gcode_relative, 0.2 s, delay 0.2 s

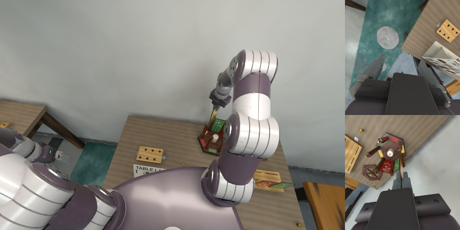R 451 -361 356, 6 -8 -100, 84 54 0, 6. L 280 420 406, -1 -1 -100, 0 -100 1, 94. Base. Camera 12 -14 1019, 55 -12 -83, -21 -98 0

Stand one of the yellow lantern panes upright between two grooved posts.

T1 G91 G1 X-0.2 Y0.3 Z-3.6 A0.0 B0.0 C0.0 S0.3
